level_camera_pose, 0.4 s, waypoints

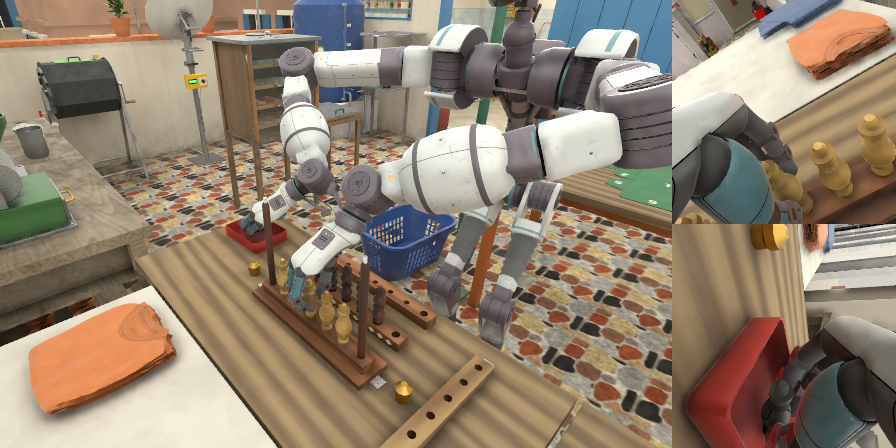R -244 581 1034, -55 66 51, -68 0 -74, 21, tips 22 37 153, 34 83 155, 9 75 155. L -49 531 641, -6 100 4, 74 1 67, 22, tips 21 -37 153, 34 -81 154, 9 -78 154. Base. Camera 623, 0 49 87, 100 0 0
R439645509445566551432500426021t500500500i500500500m500500500 L488633410494600504574501567022t500500500i500500500m500500500 B500500500

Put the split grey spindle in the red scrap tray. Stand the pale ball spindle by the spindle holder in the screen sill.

R439645508445566551432500426007t500502500i500497499m500500499 L488635410494600503575503566007t502488497i498507498m500503499
